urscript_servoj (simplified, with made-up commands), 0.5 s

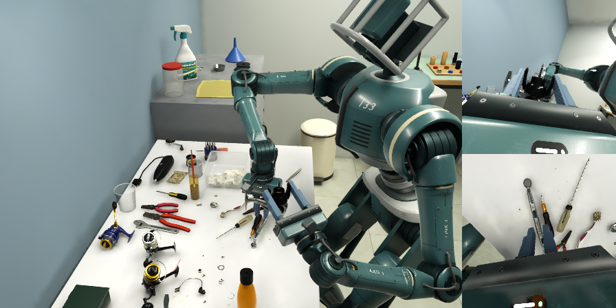R joints 90 21 -110 109 -97 70 35, 372 -32 814, 1 3 -100, 82 -57 -1, 17. L joints -1 28 7 112 -41 65 -71, 397 181 1038, 22 -87 43, -97 -20 9, 56. Torso joints 353. Base. Camera 691 967 1609, -19 -85 -49, -97 23 -2
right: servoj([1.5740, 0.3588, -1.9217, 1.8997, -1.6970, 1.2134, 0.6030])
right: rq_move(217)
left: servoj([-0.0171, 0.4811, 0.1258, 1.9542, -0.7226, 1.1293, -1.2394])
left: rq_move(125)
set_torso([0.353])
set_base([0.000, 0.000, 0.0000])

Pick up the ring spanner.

right: servoj([1.4981, 0.3308, -1.9658, 1.8520, -1.7765, 1.1627, 0.6143])
left: rq_move(147)
set_base([0.000, 0.000, 0.0002])
